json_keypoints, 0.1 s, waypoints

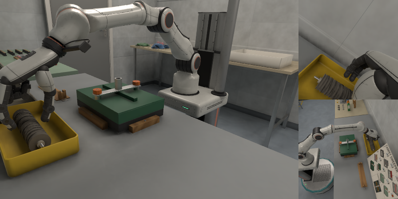R 911 109 893, 9 0 -100, 100 -3 9, 60, tips 22 26 177, 34 107 178, 9 107 178, -14 58 91, -31 56 81. Camera 1016 686 1145, -65 -67 -35, -73 68 4
{"arm": {"points": [900.5, 108.2, 1012.3, 871.6, 110.1, 889.2, 951.1, 107.4, 896.4], "thumb": [21.6, 25.6, 176.8], "index": [34.3, 106.6, 177.9], "middle": [9.4, 106.9, 178.3], "ring": [-14.4, 57.9, 91.4], "little": [-31.0, 56.3, 81.4]}}

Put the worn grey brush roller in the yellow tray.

{"arm": {"points": [894.5, 101.6, 1046.2, 865.7, 103.1, 923.1, 945.1, 101.0, 930.3], "thumb": [21.6, 25.3, 176.8], "index": [34.2, 106.6, 177.8], "middle": [9.3, 107.0, 178.2], "ring": [-14.4, 57.4, 93.5], "little": [-30.4, 56.4, 83.4]}}
